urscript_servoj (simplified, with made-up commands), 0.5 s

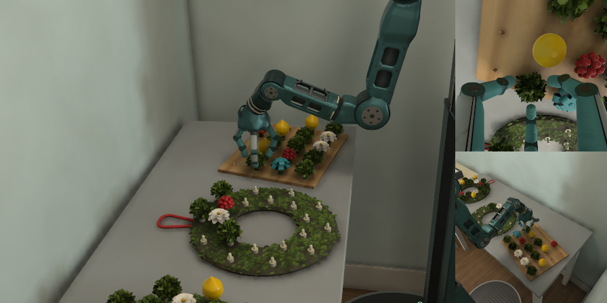R joints 5 5 107 -16 -76 -156, 458 -62 907, -1 0 -100, -86 50 1, 61, tips 0 -39 152, 34 20 152, -34 19 152. Torso joints 775. Base. Camera 331 1445 1695, 12 -88 -45, -99 -10 -7
servoj([0.0856, 0.0842, 1.8715, -0.2866, -1.3231, -2.7205])
rq_move(149)
set_thumb([0.000, -0.039, 0.152])
set_index([0.034, 0.020, 0.152])
set_middle([-0.034, 0.019, 0.152])
set_torso([0.775])
set_base([0.000, 0.000, 0.0000])

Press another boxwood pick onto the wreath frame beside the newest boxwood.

servoj([0.0855, 0.0770, 1.8522, -0.2894, -1.2947, -2.7114])
rq_move(164)
set_thumb([0.000, -0.035, 0.152])
set_index([0.030, 0.018, 0.152])
set_middle([-0.030, 0.017, 0.152])
